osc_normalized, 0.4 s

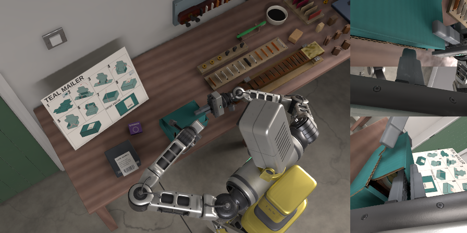R 436 -32 100, 24 97 -4, 38 -5 92, 7. L 392 17 98, 25 -59 -77, -11 -80 58, 0. Base. Camera -59 572 1638, 32 -30 -90, -68 -74 1

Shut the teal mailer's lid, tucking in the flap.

[0.000, 0.000, 0.000, 0.000, 0.000, 0.000, 0.99, 0.175, 0.094, 0.192, 0.000, 0.000, 0.000, 1.00, 0.000, 0.000, 0.000]
